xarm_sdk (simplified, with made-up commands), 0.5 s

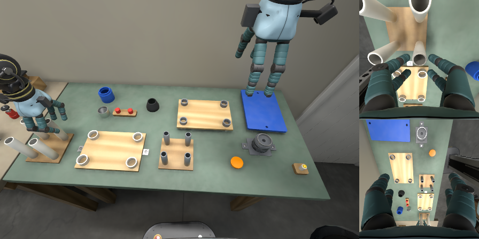R 426 -175 331, 0 0 -100, -100 9 0, 112, tips 19 -66 131, 19 66 131, -19 66 131, -19 -66 131. L 458 404 110, 0 0 -100, 100 -10 0, 34, tips 19 26 131, 19 -25 131, -19 -26 131, -19 26 131. Base. Camera 128 -2 555, 60 -2 -80, -4 -100 0
right.set_servo_cartesian([425.6, -175.3, 331.1, 180.0, 0.0, -95.0])
right.set_gripper_position(850)
right.move_thumb(18.6, -65.9, 131.1)
right.move_index(18.6, 65.9, 131.1)
right.move_middle(-18.6, 65.9, 131.1)
right.move_ring(-18.6, -65.8, 131.2)
left.set_servo_cartesian([457.8, 403.7, 109.6, -179.8, 0.0, 84.4])
left.set_gripper_position(263)
left.move_thumb(18.6, 25.5, 130.9)
left.move_index(18.6, -25.2, 131.0)
left.move_middle(-18.6, -25.6, 131.2)
left.move_ring(-18.6, 25.9, 131.0)
base.move(0.0, 0.0, 0.0)

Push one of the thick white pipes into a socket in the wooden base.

right.set_servo_cartesian([425.3, -175.4, 331.2, 180.0, 0.0, -95.0])
right.move_thumb(18.6, -65.8, 131.2)
right.move_index(18.6, 65.7, 131.2)
right.move_middle(-18.6, 65.7, 131.2)
right.move_ring(-18.6, -65.7, 131.2)
left.set_servo_cartesian([457.9, 403.7, 108.5, -180.0, 0.0, 84.4])
left.set_gripper_position(178)
left.move_thumb(18.6, 20.5, 130.9)
left.move_index(18.6, -18.3, 130.0)
left.move_middle(-18.6, -17.7, 130.2)
left.move_ring(-18.6, 19.0, 130.0)
base.move(-0.1, -0.1, 0.0)
